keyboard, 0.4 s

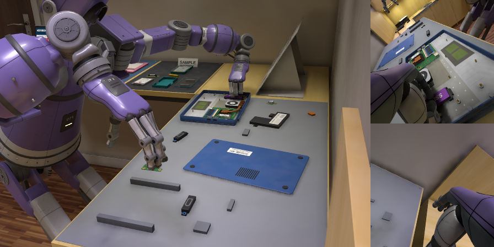R -105 295 580, 0 100 0, 83 0 -56, 96, tips 15 -12 123, 21 106 124, 4 106 125, -13 107 122. L 176 499 1408, 0 100 0, 34 0 94, 0, tips 18 -36 105, 19 -56 106, 6 -44 74, -10 -40 66. Base. Camera 514, -2 39 92, 100 5 0

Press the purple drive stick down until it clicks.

L> f8 z3 thumb -1 0 1 index -1 -1 1
